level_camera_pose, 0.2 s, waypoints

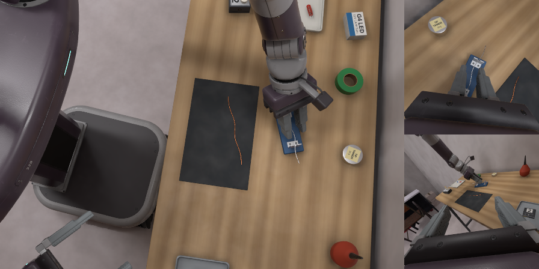R -157 646 -33, 75 22 62, 58 22 -78, 94. L 196 791 196, 24 83 -50, -90 -1 -44, 24. Camera 1633, 0 97 22, 100 0 0
R461662242575522562558522422094 L549698299524583450410499456024

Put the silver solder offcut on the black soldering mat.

R461662242575522562558521422094 L549698299524583450410499456000
